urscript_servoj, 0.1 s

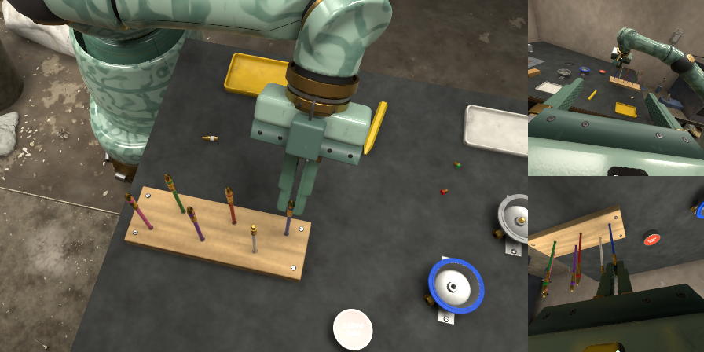R joints 138 -5 -115 45 130 -117 135, 734 -100 137, 35 -47 -81, 80 59 0, 7. L joints -48 72 100 141 141 -35 173, 455 259 240, 67 -74 -10, -74 -67 6, 110. Torso joints 105. Camera 861 -238 627, -32 24 -92, 60 80 0
servoj([2.4116, -0.0908, -2.0054, 0.7794, 2.2762, -2.0465, 2.3626]) # right
rq_move(239) # right
servoj([-0.8324, 1.2640, 1.7487, 2.4637, 2.4543, -0.6157, 3.0137]) # left
rq_move(0) # left
set_torso([0.105])

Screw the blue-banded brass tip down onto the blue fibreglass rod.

servoj([2.4166, -0.0791, -2.0060, 0.8107, 2.2642, -2.0320, 2.3704]) # right
rq_move(245) # right
servoj([-0.8312, 1.2621, 1.7480, 2.4638, 2.4560, -0.6164, 3.0125]) # left
